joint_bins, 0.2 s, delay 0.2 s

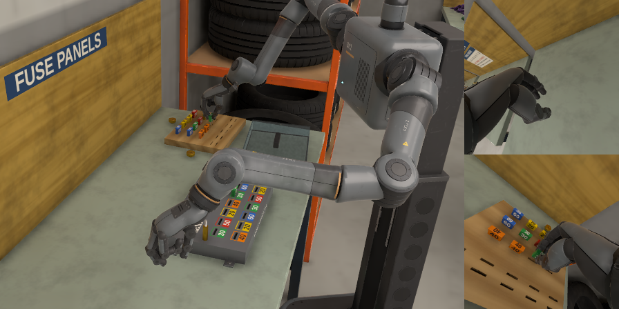R joints 63 104 -119 112 4 -28 120, 448 -501 66, 0 -1 -100, 88 -47 0, 3, tips 16 39 123, 25 58 124, 6 58 124, -13 40 60. L joints 28 56 -22 85 43 -63 29, 668 436 168, -1 1 -100, -98 -17 1, 30, tips 17 -24 124, 26 -70 125, 6 -70 124, -13 -40 67. Torso joints 752. Base. Camera 740 1327 872, -18 -87 -46, -98 18 5

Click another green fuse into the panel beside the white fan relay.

134 130 137 151 145 104 116 0 128 128 128 128 128 128 128 128 128 128 128 128 129 128 128 127 128 128 128 81 128 128 128 128 128 128 128 128 128 128 128 128 128 128 128 128
